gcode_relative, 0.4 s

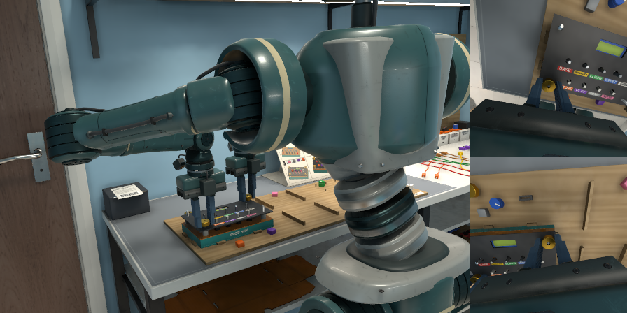R 436 19 72, 0 0 -100, 17 -98 0, 25. L 340 197 73, 0 0 -100, 4 -100 0, 25. Base. Camera -488 539 448, 86 -45 -24, -48 -88 -6

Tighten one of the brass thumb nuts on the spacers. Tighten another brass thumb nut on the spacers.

T1 G91 G1 X0.0 Y-0.1 Z-0.1 A0.0 B0.1 C-51.2 S0.0
T2 G91 G1 X0.0 Y0.0 Z0.0 A0.0 B-0.1 C-50.8 S0.0
